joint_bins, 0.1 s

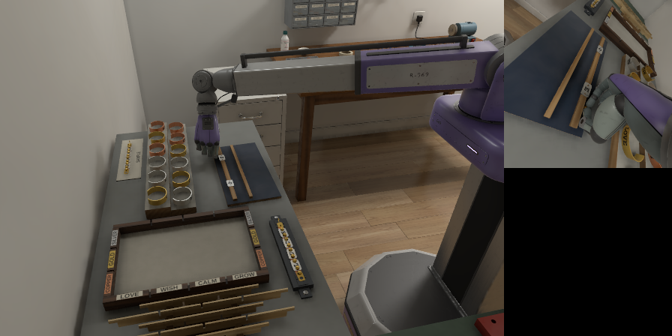R joints 21 82 317 26 -90 -108, 780 -207 7, -1 -17 -98, 8 98 -17, 0, tips 18 38 104, 19 54 103, 6 33 80, -8 30 72, -17 31 63. Torso joints 683. Base. Camera 808 822 652, -12 -82 -56, -99 15 -1

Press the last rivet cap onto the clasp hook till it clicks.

128 129 128 128 127 128 0 128 128 128 128 128 128 128 128 128 128 128 128 128 128 128 128 128 128 128
